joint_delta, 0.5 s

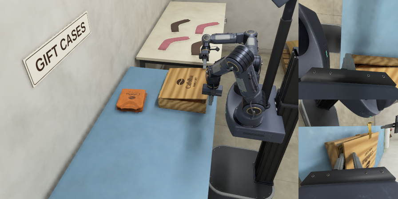R joints 91 66 88 99 -38 86 -173, 349 -328 117, -7 75 -66, 8 66 74, 27. L joints 2 20 38 134 -39 49 -24, 276 94 135, 1 0 -100, 100 0 1, 0. Torso joints 510. Base. Camera 276 1348 1113, 23 -76 -61, -97 -26 -5

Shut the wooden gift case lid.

R512536524506464507502499 L500502499501498498502500 T501
